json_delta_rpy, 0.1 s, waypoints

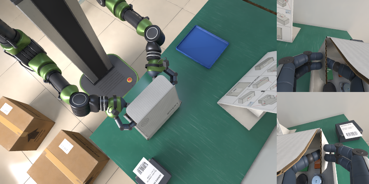R 601 -107 182, 86 15 -49, 8 -98 -15, 0, tips 0 -8 129, 12 10 130, -12 9 130. L 602 99 179, 86 -14 -49, -8 -99 15, 0, tips 0 9 129, 12 -9 130, -12 -8 130. Base. Camera 721 -118 846, -30 16 -94, 70 70 -11

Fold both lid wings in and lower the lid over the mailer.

{"right": {"position": {"x": -26.5, "y": 6.3, "z": -16.2}, "rotation": {"roll": -0.8, "pitch": -7.0, "yaw": 1.5}, "thumb": {"thumb_x": 0.0, "thumb_y": 6.9, "thumb_z": -4.9}, "index": {"index_x": 0.0, "index_y": -6.3, "index_z": -2.2}, "middle": {"middle_x": 0.0, "middle_y": -5.4, "middle_z": -2.3}}, "left": {"position": {"x": -26.7, "y": -6.0, "z": -16.8}, "rotation": {"roll": 0.9, "pitch": -7.0, "yaw": -2.1}, "grip": 0.01, "thumb": {"thumb_x": 0.0, "thumb_y": -7.8, "thumb_z": -5.8}, "index": {"index_x": 0.0, "index_y": 5.0, "index_z": -2.0}, "middle": {"middle_x": 0.0, "middle_y": 5.0, "middle_z": -2.0}}, "base": {"forward": 0.6, "left": -0.3, "turn_left": 0.0}}
